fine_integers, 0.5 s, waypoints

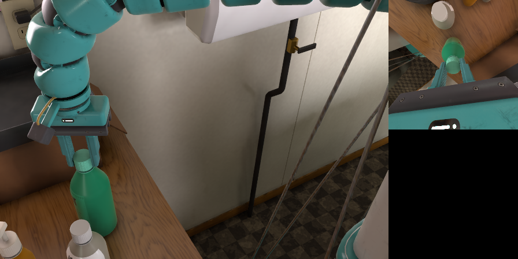R 245 444 194, 0 1 -100, 48 88 0, 30. Camera -278 516 713, 64 -36 -68, -48 -88 0
24497,44425,19394,-7763,-30377,-94,3023

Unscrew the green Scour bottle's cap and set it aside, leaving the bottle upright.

24594,44601,19194,-8563,-30179,-121,1
